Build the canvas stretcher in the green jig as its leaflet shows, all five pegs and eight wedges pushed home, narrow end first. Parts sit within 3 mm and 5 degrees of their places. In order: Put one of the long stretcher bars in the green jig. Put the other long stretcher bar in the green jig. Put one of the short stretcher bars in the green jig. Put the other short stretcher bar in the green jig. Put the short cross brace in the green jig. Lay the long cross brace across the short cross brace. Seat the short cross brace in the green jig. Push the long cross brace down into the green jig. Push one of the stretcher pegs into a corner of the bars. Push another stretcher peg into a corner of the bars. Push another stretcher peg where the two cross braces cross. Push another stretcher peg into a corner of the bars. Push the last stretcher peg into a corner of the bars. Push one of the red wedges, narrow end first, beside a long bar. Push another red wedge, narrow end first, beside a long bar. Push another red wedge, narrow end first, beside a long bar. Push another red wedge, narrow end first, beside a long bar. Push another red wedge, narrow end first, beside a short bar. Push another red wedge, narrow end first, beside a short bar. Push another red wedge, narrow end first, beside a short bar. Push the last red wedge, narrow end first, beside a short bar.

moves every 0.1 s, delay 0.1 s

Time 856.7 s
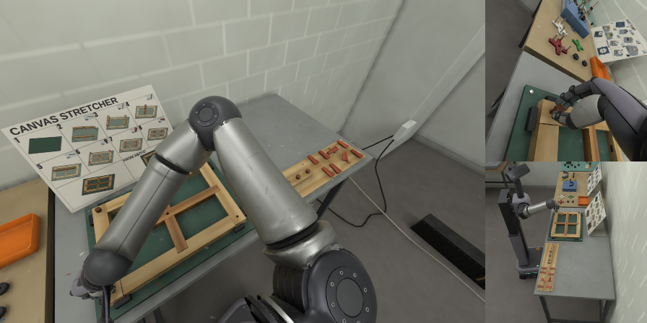C548 R419632269501600499400501495009t513526604i520548606m505548605r492536548e487548316 E457548

R499502499500500498500
R499504499501500496500
R498505499501500496500
R499505499501500496500
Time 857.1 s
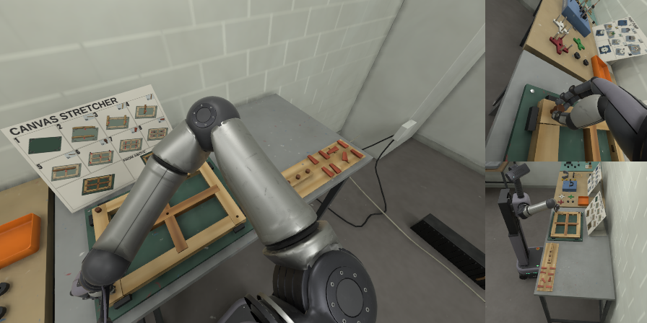C548 R419633269503600500400503495009t513526604i520548606m505548605r492536548e487548316 E457548

R500505499500500498500
R501504500500500501500
R501505500499500503500
R502506500498500504500
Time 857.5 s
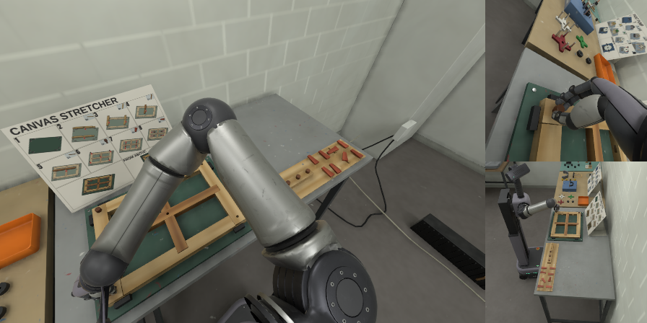C548 R419635269504600500400504495009t513526604i520548606m505548605r492536548e486549315 E457548

R501507500498500504500t499507498i499496498m500497499
R501506500
R500504499
R500502499
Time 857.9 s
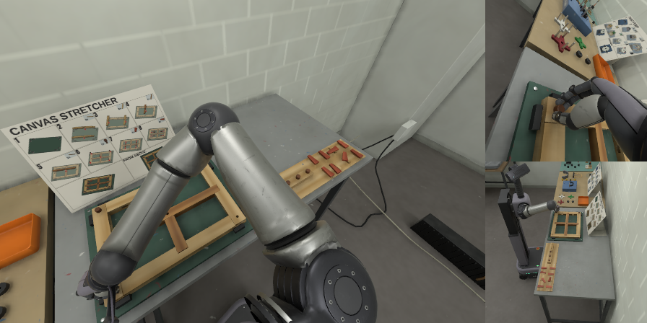C548 R419636269501600498400501495009t512526604i520547605m505548605r492536548e486552317 E457548

Rt501508498m500496499
Rt501509498
Rt501510497m500496498
Rt501511497i499495499r500500499
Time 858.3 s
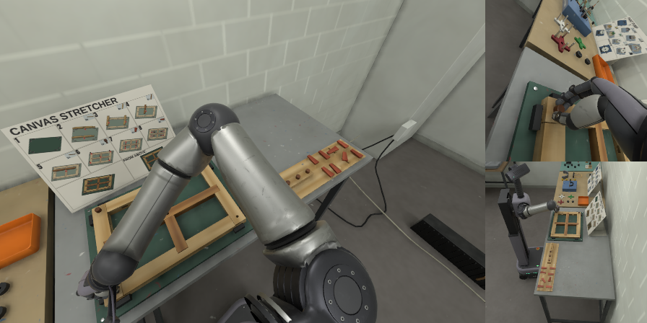C548 R419636269501600498400501495008t512526604i520547605m505548605r492536548e486552317 E457548

Rt501508498i499496499m500497499
Rt500503500i499499500m500499500r500501500
Rt500499500i500501499m500501500r500500501
Rt500498500i500502500m500502500
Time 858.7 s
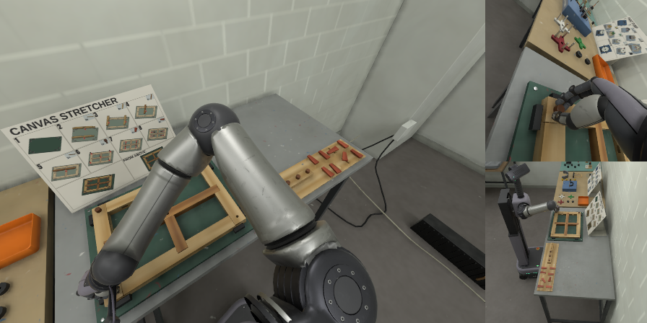C548 R419636269501600498400501495010t512526605i520548605m505548605r492536547e486552317 E457548

Rt500497500i500504500m500504500
Rt500495500i500504500m500505500
Rt500489500i501513500m500513500r500499503
Rt500488500i500514500m500513500r500498505
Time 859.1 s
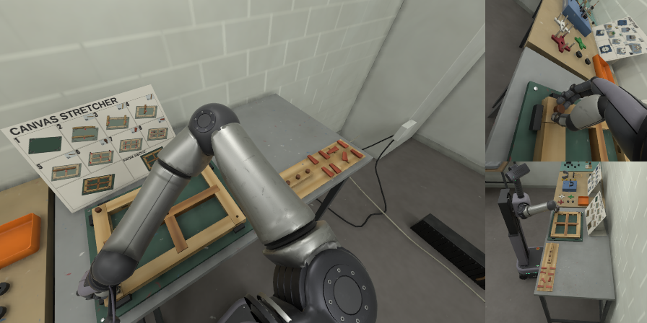C548 R419637269501600498400501495019t512522604i520553605m505554605r492536549e486552317 E457548

Rt500489500i500513500m500512500r500498506
Ri499506500m500508501
R500499499t501500500i499499500r500500503
R500494499t500502500i500496500
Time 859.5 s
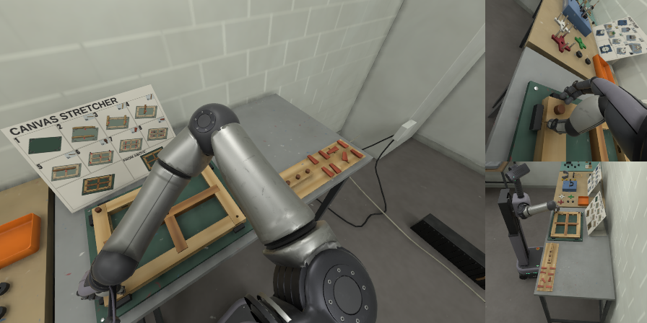C548 R419637269501600498400501495039t512512604i520564605m505564604r492534554e486552317 E457548

R499487499t500504500m500502501
R499480499t500505500i500498500m500498500
R500476499m500495500
R500481499m500495500
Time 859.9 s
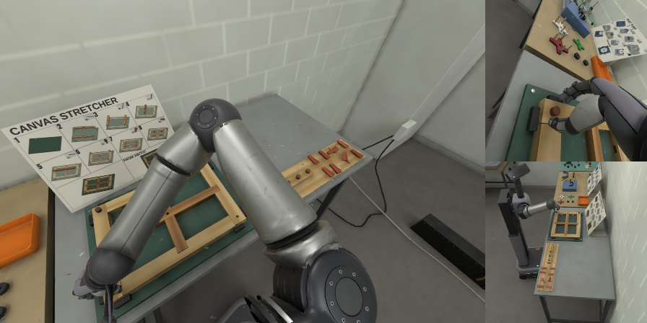C548 R419633269501600498400501495034t513516604i520561605m505565605r492534555e487550317 E457548

R500488499
hold
hold
hold
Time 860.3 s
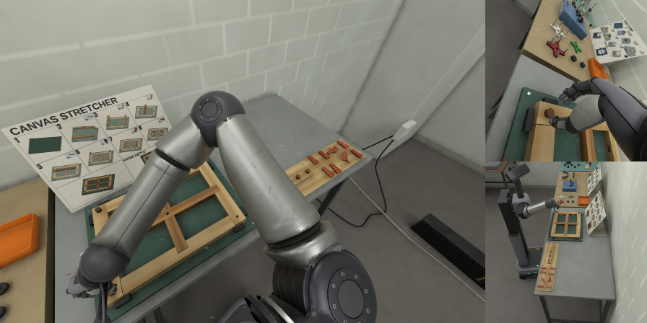C548 R419629269501600498400501495030t513518604i520561605m505561605r492534555e489546316 E457548

hold
R503500505500499499500
R507500512500497498500
R516500526500494497500
R525499539500492496500
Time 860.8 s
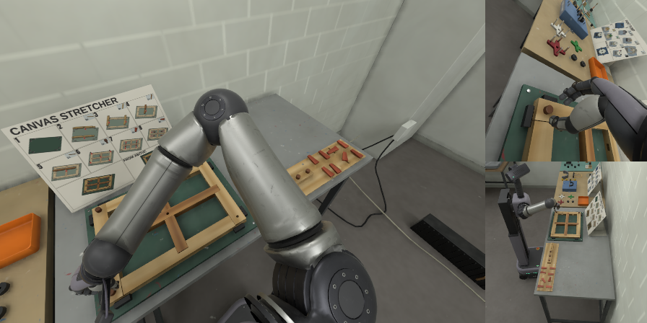C548 R421629273503600498400503492030t513518604i520561605m505561605r492534555e492545317 E457548

R535499552500490495500
R543499560500490494500e553484512
R548498563500491495500e563495516
R553498563500492496500e573511521
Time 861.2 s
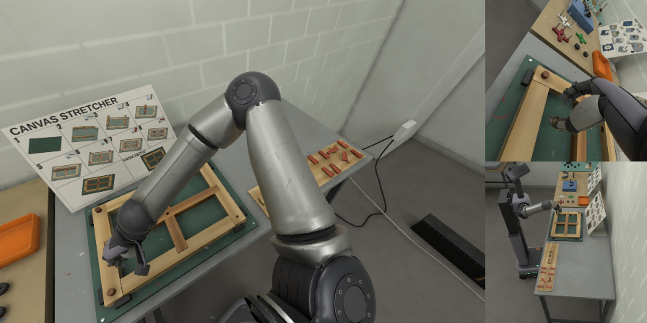C548 R431629288508600499402508483030t513518604i520561605m505561605r492534555e502540320 E457548

R557499560500493497500e581523520
R561500558500494498500e587533515
R565500554e590537505
R568500551500498499500e591542495
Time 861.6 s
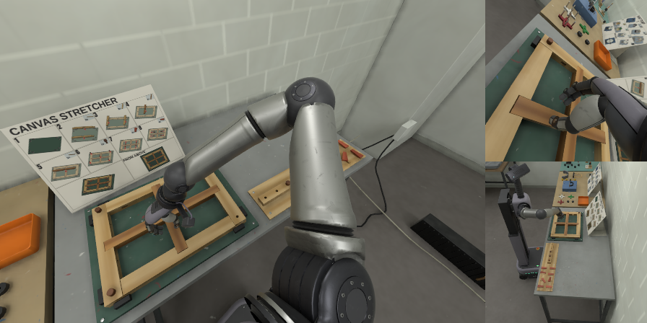C548 R452629310511599499403510476030t513518604i520561605m505561605r492534555e534548326 E457548

R571500547500500500500
R573500544500502501500
R575500541499503501500
R575500538499504502500
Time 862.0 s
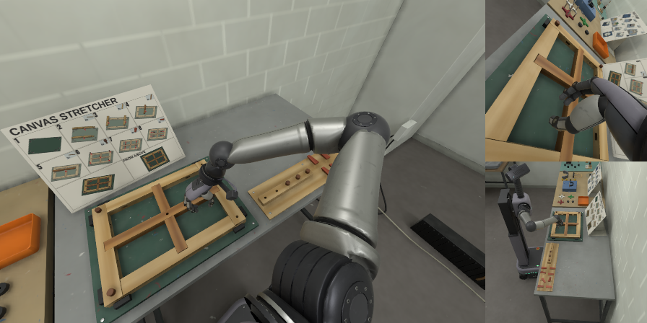C548 R474628325509600499403508478030t513518604i520561605m505561605r492534555e563566319 E457548

R576501535500504502500e554594444
R578502532500505502500
R581502531500507502500
R584502530500508502500
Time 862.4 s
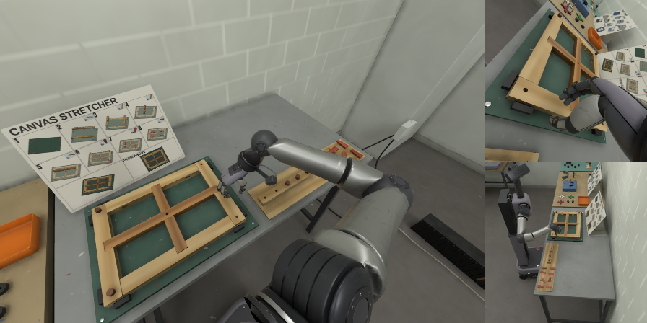C548 R498628336504600498402503482030t513518604i520561605m505561605r492534555e578593302 E457548

R585501529501508502500e513534456
R584501528502507501500e509524464
R579500525502507501500e506515473
R571500522502506500500e505508481
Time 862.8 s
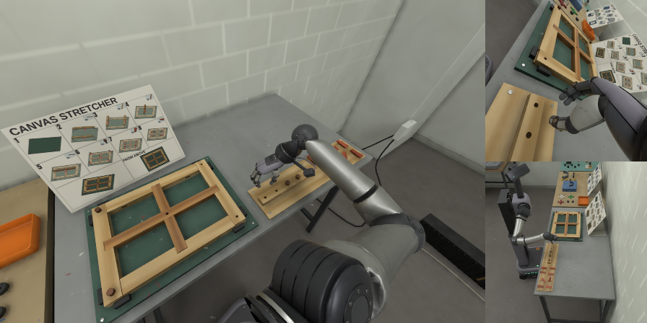C548 R523629345500600499400500490030t513518604i520561605m505561605r492534555e581603289 E457548

R556500516e504503489
R540500511501503499500
R524499507
hold
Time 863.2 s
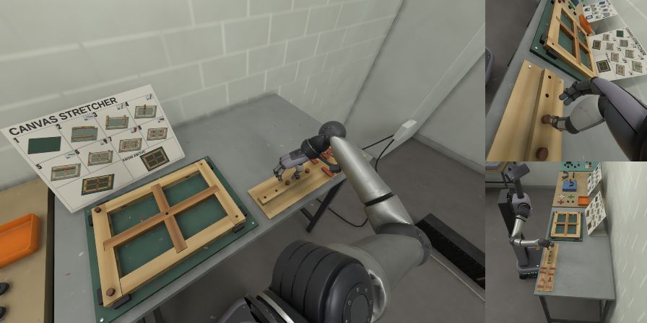C548 R538628350499600500400499494030t513518604i520561605m505561605r492534555e582603286 E457548

hold
hold
hold
hold
R499509500
